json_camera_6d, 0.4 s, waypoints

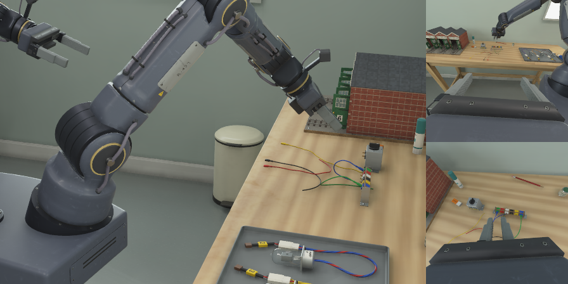R 279 -44 1525, 68 66 33, 4 41 -91, 17. L -337 -209 1607, 90 43 -8, -26 37 -89, 110. Camera 1504, 3 -94 -35
{"right": {"position": [0.279, -0.044, 1.525], "rotation": [0.733, -0.629, -0.258, 0.036, 0.415, -0.909], "gripper": 0.017}, "left": {"position": [-0.337, -0.209, 1.607], "rotation": [0.355, -0.826, -0.439, -0.257, 0.366, -0.895], "gripper": 0.110}}

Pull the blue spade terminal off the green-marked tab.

{"right": {"position": [0.305, 0.004, 1.568], "rotation": [0.846, -0.389, -0.364, -0.238, 0.335, -0.912], "gripper": 0.017}, "left": {"position": [-0.337, -0.209, 1.607], "rotation": [0.354, -0.826, -0.440, -0.257, 0.366, -0.894], "gripper": 0.110}}
